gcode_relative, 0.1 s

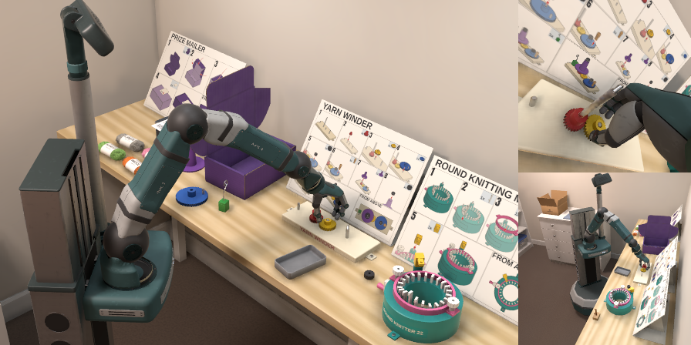R 578 292 53, 0 0 -100, 88 47 0, 36, tips 15 21 125, 21 72 125, 4 72 125. Base. Camera 466 -1539 1313, -4 85 -52, 100 5 0

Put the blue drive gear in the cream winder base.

G91 G1 X-3.0 Y2.5 Z19.6 A0.0 B0.0 C0.2 S36.0
